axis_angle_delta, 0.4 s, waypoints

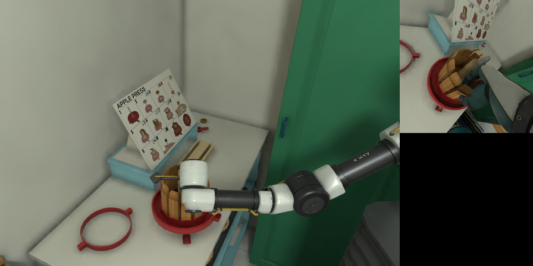R 596 -323 1013, -1 -1 -100, -3 -100 1, 26, tips 15 26 124, 23 67 126, 7 68 125, -10 41 68, -21 39 60. Base. Camera 647 382 1727, -10 -83 -55, -99 10 3

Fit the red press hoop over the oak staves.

position: 0.0 0.0 6.9; rotation: 0.39 -0.92 0.05 0.2; gripper: 2.6; thumb: 0.0 0.0 0.0; index: 0.0 0.0 0.0; middle: 0.0 0.1 0.0; ring: 0.0 0.0 -0.2; little: 0.0 0.0 0.0
base: 0.0 0.0 0.0
